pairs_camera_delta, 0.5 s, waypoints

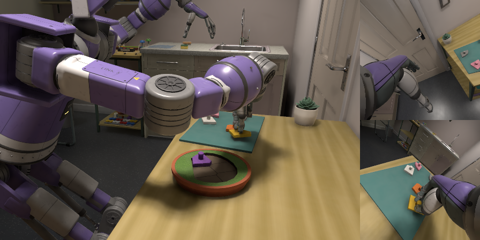R 183 20 900, -1 94 35, 4 -35 94, 7, tips 15 33 124, 24 55 126, 6 57 125, -10 40 63. L 80 -365 1273, -1 94 35, -100 -3 6, 96, tips 15 12 123, 21 -106 124, 4 -106 125, -13 -107 122. Base. Camera 381, 1 -94 -35

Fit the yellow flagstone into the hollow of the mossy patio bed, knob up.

R: position x=-13 y=-37 z=-46 rotation rx=-0.2 ry=+18.6 rz=+6.8 grip=-7 thumb thumb_x=+0 thumb_y=+3 thumb_z=-1 index index_x=-1 index_y=-2 index_z=-1 middle middle_x=+0 middle_y=-1 middle_z=+0 ring ring_x=+0 ring_y=+0 ring_z=+1 | L: position x=+0 y=+0 z=+0
